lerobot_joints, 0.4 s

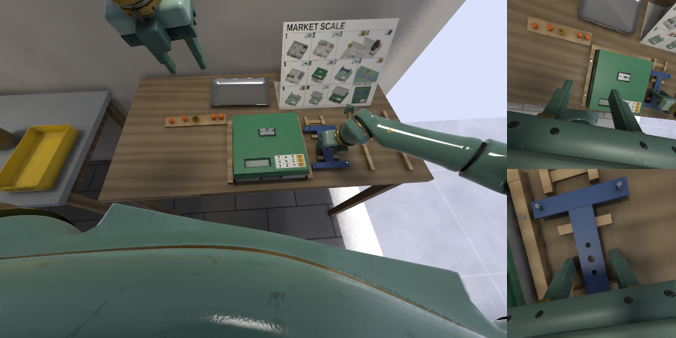R joints 73 41 -96 93 -146 66 33, 537 -193 30, 36 9 -93, 25 -97 0, 52. L joints 115 55 -87 125 -125 110 49, 437 211 356, 35 -3 -94, 22 -97 11, 54. Torso joints 352. Base. Camera 123 12 567, 44 8 -90, 19 -98 0
{"right_j1.pos": 73.0, "right_j2.pos": 40.6, "right_j3.pos": -95.7, "right_j4.pos": 93.4, "right_j5.pos": -145.6, "right_j6.pos": 65.7, "right_j7.pos": 33.0, "right_grip.pos": 47, "left_j1.pos": 115.4, "left_j2.pos": 54.5, "left_j3.pos": -87.3, "left_j4.pos": 125.4, "left_j5.pos": -124.7, "left_j6.pos": 109.8, "left_j7.pos": 49.5, "left_grip.pos": 49, "t1.pos": 351.6, "forward.pos": 0.0, "left.pos": 0.0, "turn_left.pos": 0.0}

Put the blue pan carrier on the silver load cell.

{"right_j1.pos": 72.5, "right_j2.pos": 40.2, "right_j3.pos": -95.6, "right_j4.pos": 92.7, "right_j5.pos": -145.7, "right_j6.pos": 65.2, "right_j7.pos": 33.1, "right_grip.pos": 47, "left_j1.pos": 115.4, "left_j2.pos": 54.6, "left_j3.pos": -87.3, "left_j4.pos": 125.4, "left_j5.pos": -124.7, "left_j6.pos": 109.8, "left_j7.pos": 49.5, "left_grip.pos": 49, "t1.pos": 351.6, "forward.pos": 0.0, "left.pos": 0.0, "turn_left.pos": 0.0}
